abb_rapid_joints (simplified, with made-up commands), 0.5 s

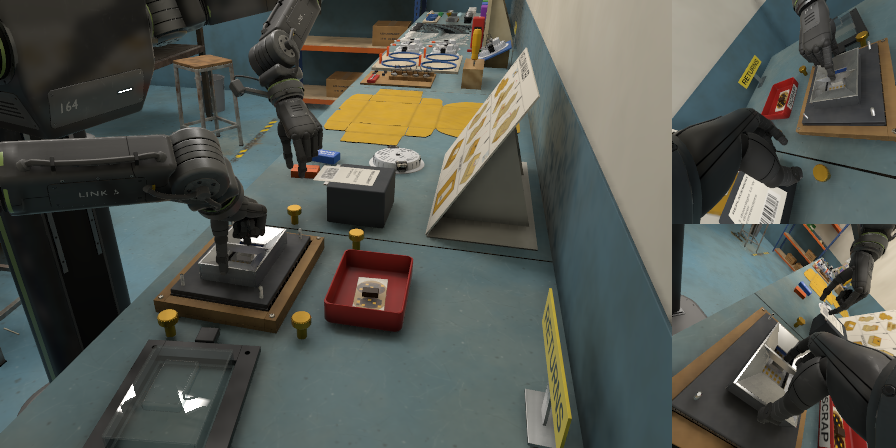R joints 75 42 -87 96 109 -62 -58, 470 -84 65, 0 0 -100, -23 97 0, 48, tips 12 -3 104, 13 78 105, 6 38 53, -8 35 47, -18 35 43. L joints 112 55 -125 133 52 -46 63, 438 132 117, 0 0 -100, -86 51 0, 22, tips 13 -16 105, 13 -63 105, 5 -37 62, -8 -34 56, -18 -33 50. Torso joints 662. Base. Camera 929 -600 473, -43 77 -47, 87 49 -1
T_ROB_R: MoveAbsJ [74.6,41.9,-86.5,96.0,108.5,-61.7,-58.4], v10, fine, tool0;
T_ROB_R: g_MoveTo 47.8;
T_ROB_R: Set_thumb [12.4,-2.5,104.5];
T_ROB_R: Set_index [12.6,77.9,105.1];
T_ROB_R: Set_middle [5.6,37.8,52.6];
T_ROB_R: Set_ring [-8.5,35.2,46.9];
T_ROB_R: Set_little [-18.1,34.7,42.8];
T_ROB_L: MoveAbsJ [111.9,54.8,-125.1,132.9,52.4,-46.3,63.4], v10, fine, tool0;
T_ROB_L: g_MoveTo 21.7;
T_ROB_L: Set_thumb [12.9,-15.8,104.6];
T_ROB_L: Set_index [13.3,-63.2,105.2];
T_ROB_L: Set_middle [4.7,-37.0,62.3];
T_ROB_L: Set_ring [-8.1,-33.6,55.6];
T_ROB_L: Set_little [-18.2,-33.2,50.1];
Set_torso [661.8];
Set_base [0.0,0.0,0.0];

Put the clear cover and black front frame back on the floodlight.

T_ROB_R: MoveAbsJ [79.9,47.7,-92.6,112.8,81.4,-46.3,-3.0], v150, fine, tool0;
T_ROB_R: g_MoveTo 57.3;
T_ROB_R: Set_thumb [12.4,-7.2,104.3];
T_ROB_R: Set_index [12.6,86.9,105.1];
T_ROB_R: Set_middle [5.6,37.1,60.8];
T_ROB_R: Set_ring [-8.5,34.2,53.4];
T_ROB_R: Set_little [-18.2,33.7,48.1];
T_ROB_L: g_MoveTo 21.6;
T_ROB_L: Set_thumb [12.7,-15.4,104.7];
T_ROB_L: Set_index [12.5,-62.9,105.5];
T_ROB_L: Set_middle [4.7,-37.0,62.4];
T_ROB_L: Set_ring [-8.9,-33.6,55.1];
T_ROB_L: Set_little [-18.0,-33.0,50.4];
